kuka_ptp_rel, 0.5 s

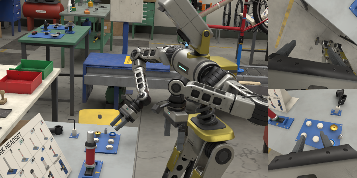R joints 63 69 -124 132 -24 -60 -72, 352 -239 822, 76 10 -64, 13 -99 0, 52. L joints 137 94 -124 126 -85 102 -146, 300 380 1031, 0 0 -100, 0 -100 0, 110. Torso joints 436. Base. Camera 856 1611 1662, -29 -90 -31, -96 29 5

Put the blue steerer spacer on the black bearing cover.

R: PTP_REL {A1 -3.37, A2 8.64, A3 -0.72, A4 -8.13, A5 -13.83, A6 13.78, A7 8.92}
